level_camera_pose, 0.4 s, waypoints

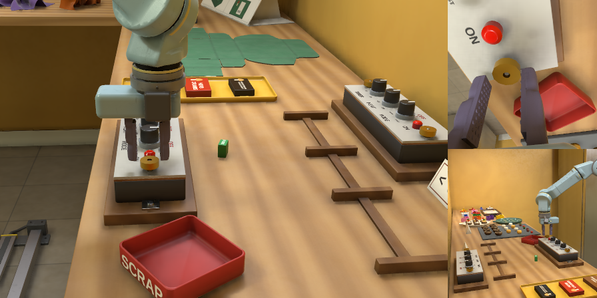R -77 308 656, 0 100 0, 100 0 8, 30. Camera 398, 1 42 91, 100 -3 0
R481577414500600500600500508030

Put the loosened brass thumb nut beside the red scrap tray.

R479577411500600500564500423030
